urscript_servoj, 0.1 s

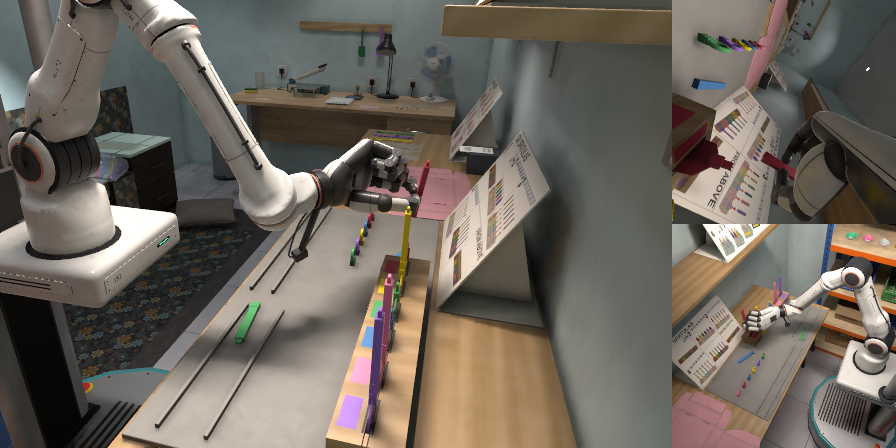R joints 8 25 121 -33 -84 -26, 734 111 1009, 98 15 -12, -13 98 17, 2, tips 24 50 155, 26 81 156, 9 64 89, -15 61 79, -31 60 72. Torso joints 472. Base. Camera 743 -712 1315, -18 89 -42, 98 21 3
servoj([0.1377, 0.4409, 2.1161, -0.5825, -1.4634, -0.4559])
rq_move(252)
set_thumb([0.024, 0.050, 0.155])
set_index([0.026, 0.081, 0.156])
set_middle([0.009, 0.064, 0.089])
set_ring([-0.015, 0.061, 0.079])
set_little([-0.031, 0.060, 0.072])
set_torso([0.472])
set_base([0.000, 0.000, 0.0000])

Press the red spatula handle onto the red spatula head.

servoj([0.1332, 0.4546, 2.1933, -0.4336, -1.4967, -0.6787])
rq_move(255)
set_thumb([0.026, 0.065, 0.147])
set_index([0.028, 0.068, 0.149])
set_ring([-0.015, 0.060, 0.080])
